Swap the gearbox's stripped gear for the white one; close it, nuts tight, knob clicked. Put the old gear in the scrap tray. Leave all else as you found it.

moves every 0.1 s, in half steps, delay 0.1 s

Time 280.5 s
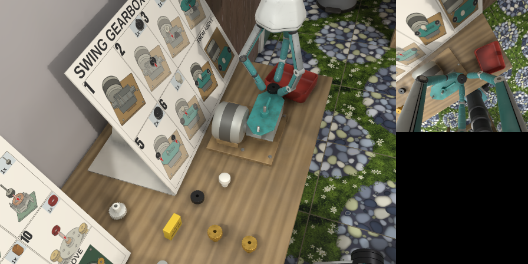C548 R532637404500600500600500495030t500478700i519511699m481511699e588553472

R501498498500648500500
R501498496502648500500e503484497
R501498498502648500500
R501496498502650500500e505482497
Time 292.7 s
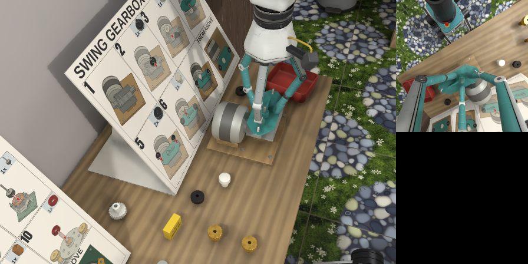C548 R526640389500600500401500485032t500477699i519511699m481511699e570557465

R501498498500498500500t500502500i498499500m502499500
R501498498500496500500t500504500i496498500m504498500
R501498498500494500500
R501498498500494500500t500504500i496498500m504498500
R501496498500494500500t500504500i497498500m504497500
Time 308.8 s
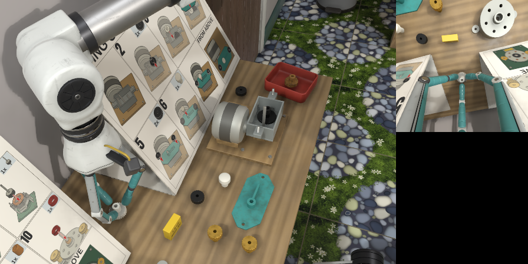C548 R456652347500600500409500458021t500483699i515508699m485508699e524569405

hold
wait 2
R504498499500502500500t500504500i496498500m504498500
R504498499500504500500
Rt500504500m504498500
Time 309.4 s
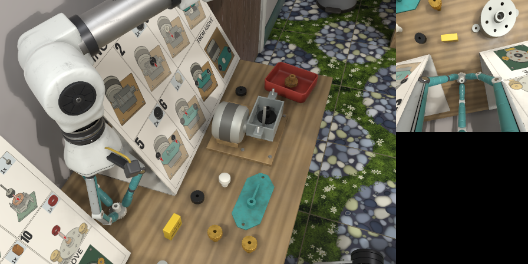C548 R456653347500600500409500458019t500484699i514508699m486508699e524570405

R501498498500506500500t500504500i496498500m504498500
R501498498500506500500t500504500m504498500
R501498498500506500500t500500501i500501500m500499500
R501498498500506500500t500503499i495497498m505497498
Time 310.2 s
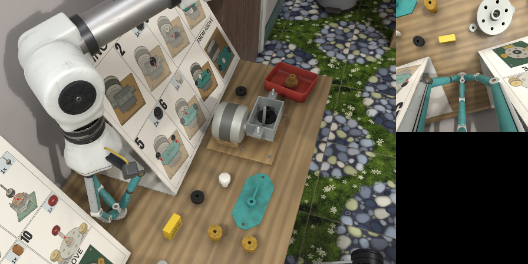C548 R456653347500600500407500464009t500490699i510506699m491505699e524569405

R554430483t500508497
R582428474500496500500m513494494e518444535
R604434469
R618442470
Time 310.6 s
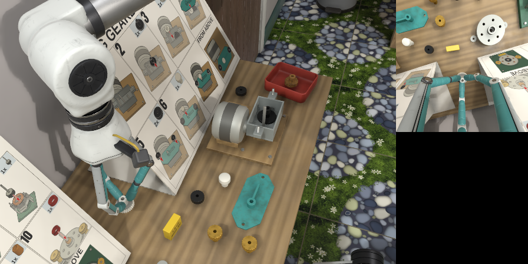C548 R463643345500600500407500463008t500490698i510506699m491505699e526563409

R626450476
R628454492500504498500
R627458509500508498500
R625460532500514498500
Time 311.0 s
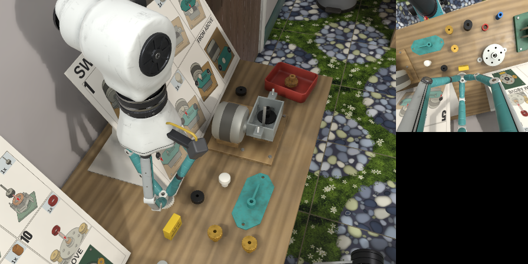C548 R483635341499600500407499462008t500490698i510506699m491505699e530554417

R617464552501516498500e550466581
R609470571501518498500i486491494m513495495
R600472583501518498500
R590478596500518498500
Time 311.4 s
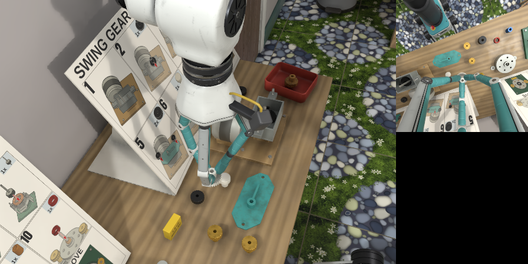C548 R502629349499600500405499470008t500490698i510506699m491505699e538548430

R578482605500518498500e585496605
R570486613501518498500e590502602
R563492617501514498500e598508600
R556500614501510498500
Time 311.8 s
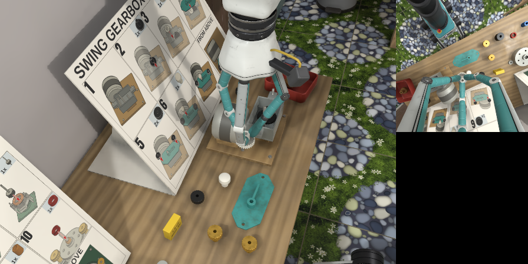C548 R516626365499600500402499480008t500490698i510505699m492506699e552547447

R548506608501506498500
R537512586
R527514563t500508498i486493494m512494496
R517510535
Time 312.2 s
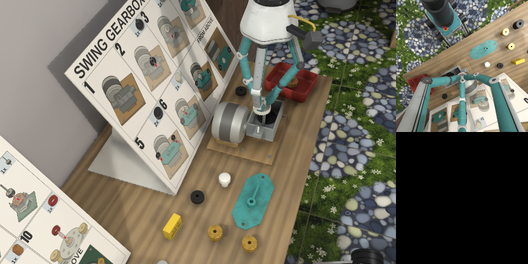C548 R524626384499600500401499485008t500490698i510505699m492506699e567550461

hold
Ri485492494
hold
hold
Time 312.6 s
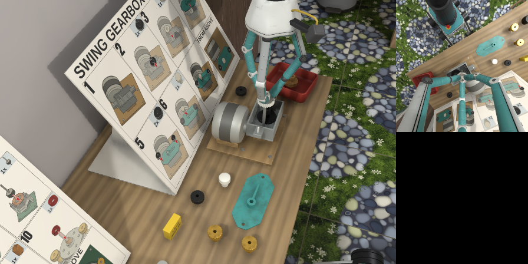C548 R526628388500600500401500485008t500490699i510505699m491506699e571552464

hold
R500500500
R500504500
R500508500
R501510498
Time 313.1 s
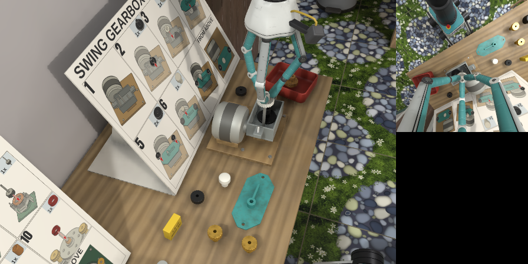C548 R526629389500600500401500485008t500490699i510505699m491505699e571553464

R501512498
R501512498
R501514498
R503514497
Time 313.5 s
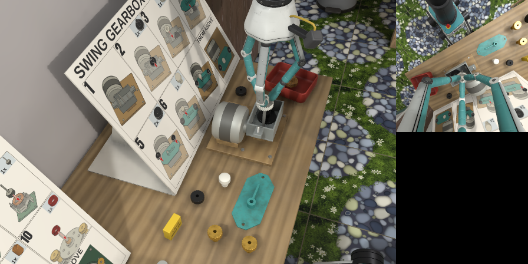C548 R526631389500600500401500485008t500490699i510505699m491505699e571554464

R503514497
R501512498
R501512498e506504507
R501512498e506504507
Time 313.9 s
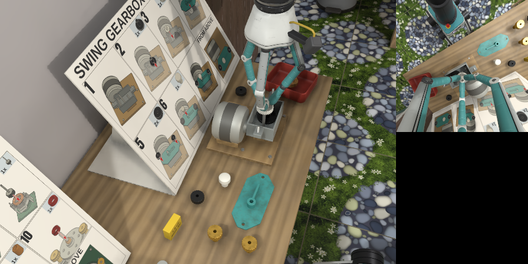C548 R526633389500600500401500485008t500490699i510505699m491505699e570555465

R501512498e505502505
R501512498
R501512498
R501514498
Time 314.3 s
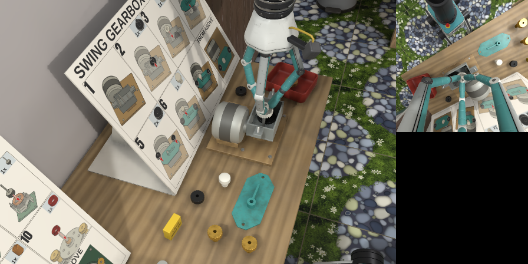C548 R526636389500600500401500485008t500490699i510505699m491505699e570555465

R501514498
R501514498
R501512498m513495495
R501512498
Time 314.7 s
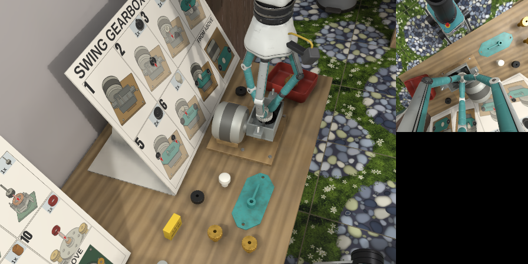C548 R526638389500600500401500485008t500490699i510505699m491505699e570556465

R501512498
R501514498
R501514498
R501514498
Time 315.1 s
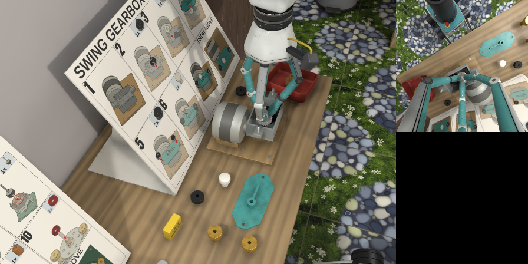C548 R526641389500600500401500485008t500490699i510505699m491506699e570557465

R501512498
R501512498
R501512498
hold
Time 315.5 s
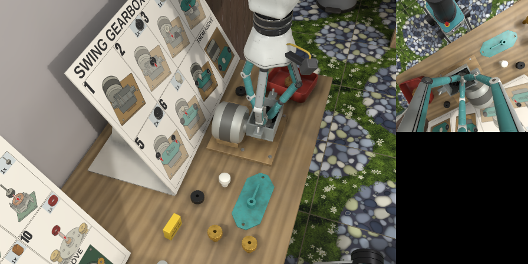C548 R526643389500600500401500485008t500490699i510505699m491506699e569558465

hold
hold
R501500498500502500500t500505498i491496496m507497497
R501500498500504500500t500501500i498499500m501499500
R501500498500506500500t500499500i501500500m499500500
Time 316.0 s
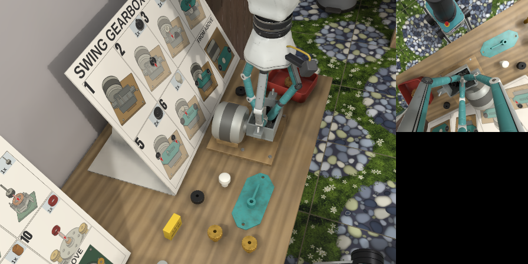C548 R526644389500600500401500485008t500490699i510506699m491506699e569559465

R501498498500506500500t500498500i501501500m499501500
R501498496500508500500t500498500i501501500m499501500
R501496496i501501500
R501480496
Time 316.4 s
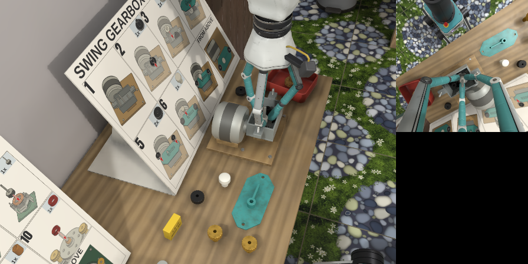C548 R526644389500600500401500489012t500488699i511506699m489507699e569559465

R500460498500500500500i502501500
R501438498i501501500
R501428494500498500500t500499500m499500500e512470497
R495442472e490470484
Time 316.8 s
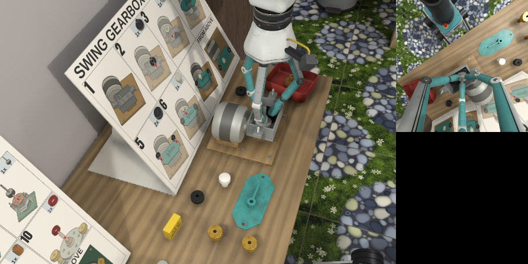C548 R526639389500600500401500490014t500487699i513507699m489507699e570557465

R490466447t500499500m498500500e464474469
R482500416500498500500t500499500e432486446
R477522392e412494432
R476542380e403502418
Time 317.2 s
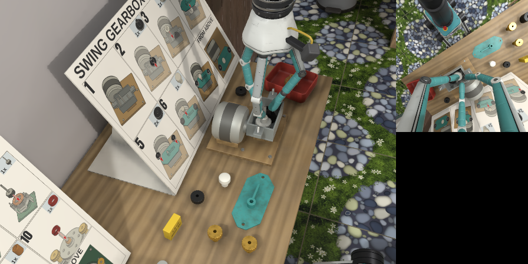C548 R524633382500600500401500489016t500486699i513507699m487507699e565552460

R475552378
R474558381500502502500
R478560388500504502500
R482556406
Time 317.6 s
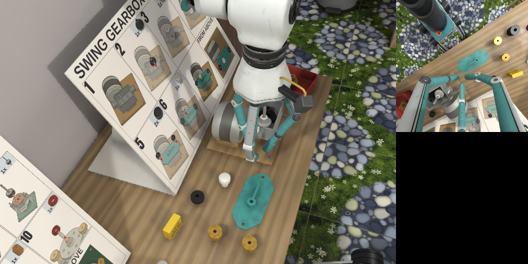C548 R519640363500600500401501488016t500486699i513507699m487507699e548553445

R487546429
R494528456498502500500
R497514478
R500504492
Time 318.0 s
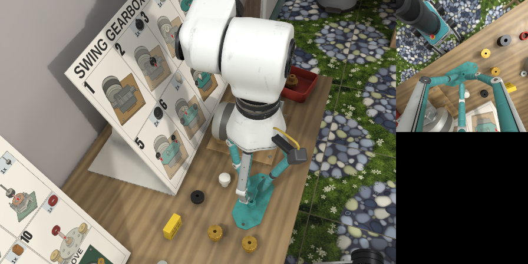C548 R517649350500600501400501490016t500486699i513507699m487507699e538557434

hold
hold
R501514498t500496500i503502500m497502500e501502504
R502532500i504502500
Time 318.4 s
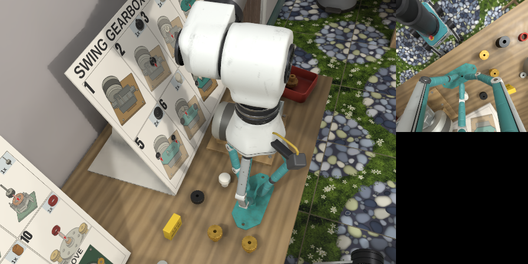C548 R516649349500600500400500491016t500485699i513507699m487507699e537557433

R501540498m497502500
R501538498
R501524498
R501512498500502502500
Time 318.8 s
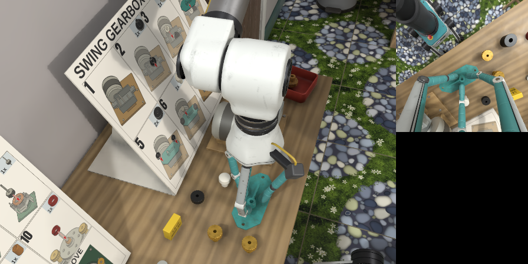C548 R516656350500600500400500491024t500482699i516509699m484509699e537559433

R501502498
hold
R501498498500500500500
hold
R501498498500498500500t500504500i496498500m504498500
R501498498500496500500
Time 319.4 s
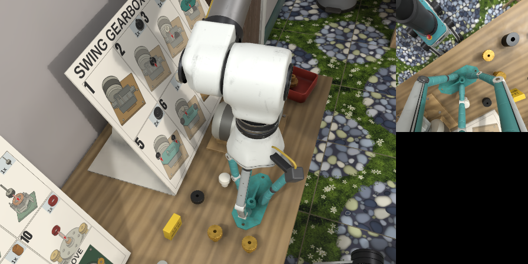C548 R516657349500600500400500491024t500482699i517509699m484509699e536560432

Rm504498500
R500498498500494500500t500504500i496498500m504498500
R500498498500494500500m504498500
R501498498500494500500t500504500i496498500m504498500
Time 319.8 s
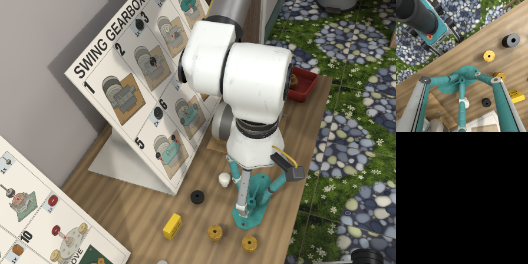C548 R516657349500600500401500489015t500486699i512507699m488507699e536561433

R501498498500494500500t500502500i497498499m503498499
R501498498500494500500t500506498i491495497m509495496
R501490498t500510496i486491494m515491493
R502478500t500511495i485491493m516491493
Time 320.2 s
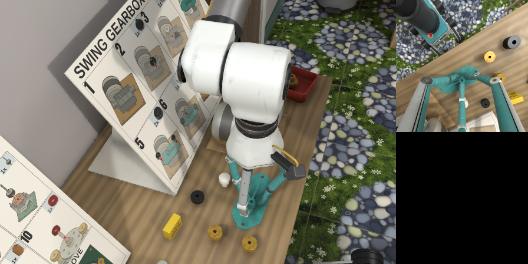C548 R516657349500600500401500486012t500488700i511506700m489506700e536561433

R503454503500502500500m515491494
R504428509
R508408525
R513398544500502500500i486493495e548448548
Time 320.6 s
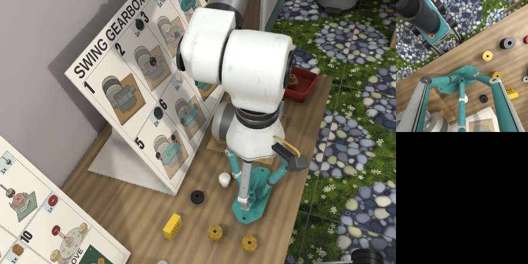C548 R516651350500600500401500486010t500488698i510505699m490506699e538558434

R518404568
R523416587502502500500
R526434603
R529450612
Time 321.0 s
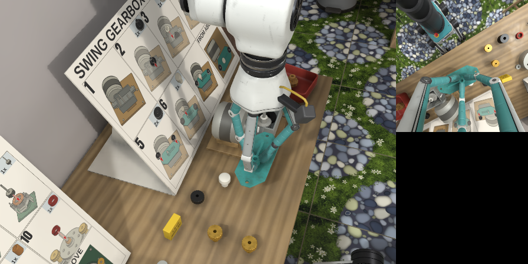C548 R519635360500600499401500486010t500489698i510506699m490506699e547550444

R527470615e598508594
R528486610
R525500595502498500500
R519512570
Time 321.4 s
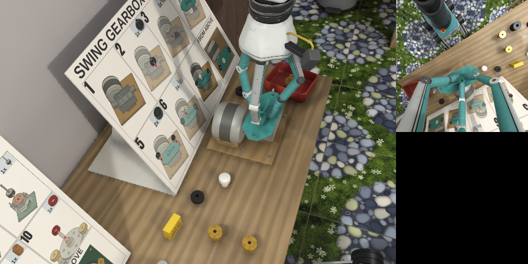C548 R523629379500600499401500487010t500489698i510506699m490506699e563551458

R510516543
R507510521
hold
hold
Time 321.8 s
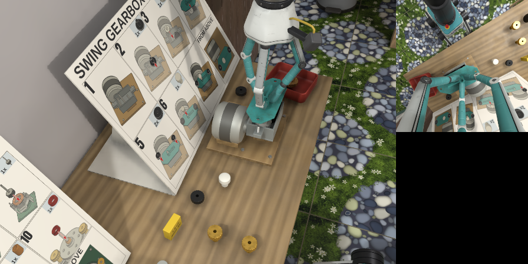C548 R525631388500600500401500486010t500489698i510506699m490506699e571554464

hold
hold
R499498496500496500500
R499500496500492500500
R499504496500490500500
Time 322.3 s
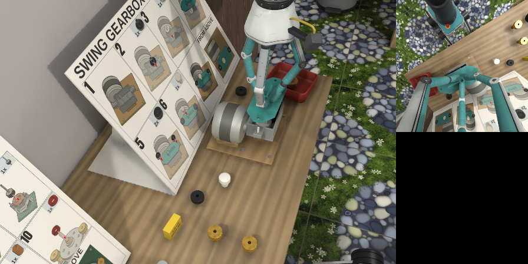C548 R526632389500600500401500485010t500489698i510506699m490506699e571554465

R501508496
R501510496
R501512498
R501512498t500509497i485493494m515490493
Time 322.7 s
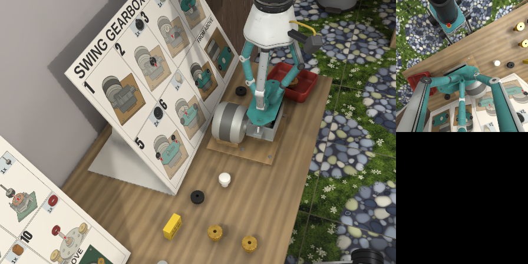C548 R525633389500600500402500481010t500489698i510506699m490506699e570555464

R501512498
R501512498
R501514498
R501514498
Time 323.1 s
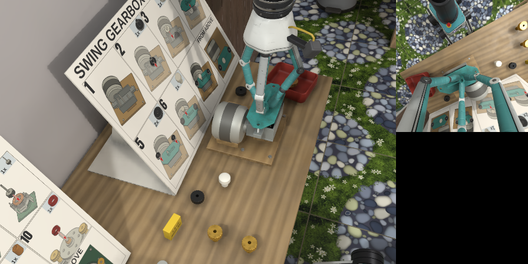C548 R525636389500600500402500481010t500488698i510506699m490505699e570556465

R501514498
R501512498
R501512498e502502501
R501512498
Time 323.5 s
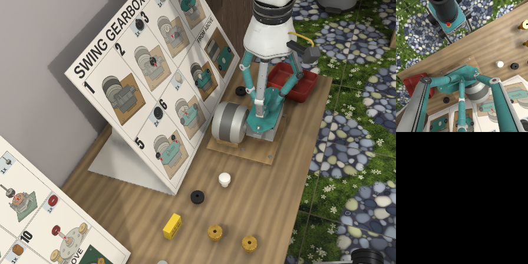C548 R525638389500600500402500481010t500488698i510506699m490505699e570557465

R501510498
Ri486492494m515492493
hold
R501500498
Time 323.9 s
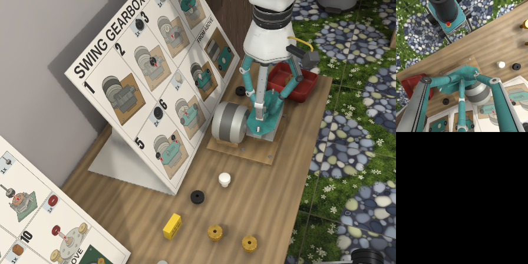C548 R525640389500600500402500481010t500488698i510506699m490505699e569557465

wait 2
R501500498500498500500t500506499i492495497m509495497
R500500498500496500500t500501500i499499500m502499500
R500500498500494500500t500499500i501500500m499500500
R501496498t500499500i501501500m499501500
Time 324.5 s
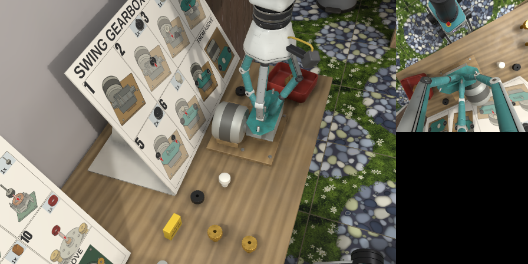C548 R525640389500600500402500480012t500487699i511506699m489506699e569558465

R501480498t500498500i501501500m498501500
R499462494t500498500i502502500m498502500
R490442486t500492500i507504500m494504500
R479438472m494504500
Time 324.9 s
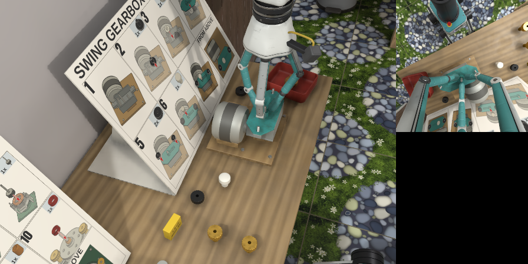C548 R525637388500600500402500478017t500485699i513508699m487507699e570557465

R457456449m495503500e453472460
R437484426500498500500i502501500e426482439
R422514412500496500500e409494427
R416534405
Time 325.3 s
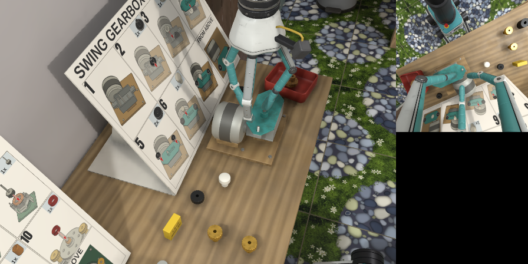C548 R518631380500600500402500478031t500478699i519511699m481511699e563552459

R416550405500496502500
R421560408500496502500
R422564412500496502500
R427564417499496502500
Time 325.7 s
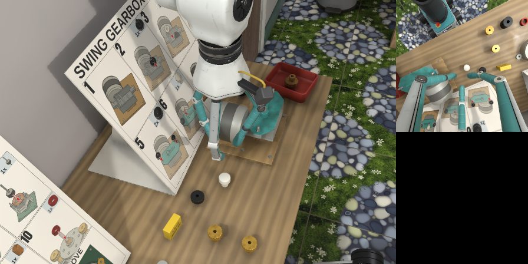C548 R503639365501600500403501476031t500478699i519511699m481511699e546555444

R438556428499496502500e447532432
R452544444499496502500
R471526464
hold
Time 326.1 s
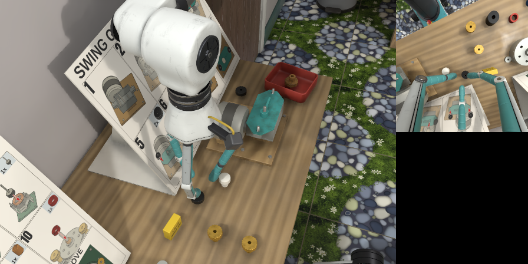C548 R493648355501600500404501473031t500478699i519511699m481511699e536560432

hold
hold
hold
R502516500
R502532500
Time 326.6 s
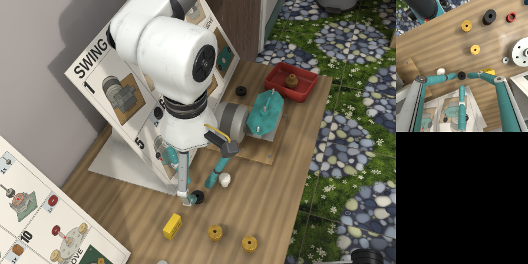C548 R492649353500600500404500473031t500478699i519511699m481511699e535561430

R502542500
R501538498
hold
R503510497
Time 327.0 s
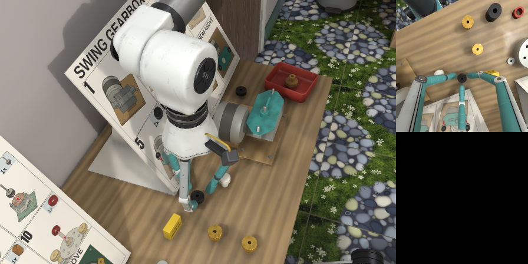C548 R492655354500600500404500473031t500478699i519511699m481511699e534564430

hold
hold
hold
R501498498500498500500t500501500i498499500m502499500
R501498498500496500500t500503500i496498500m504498500
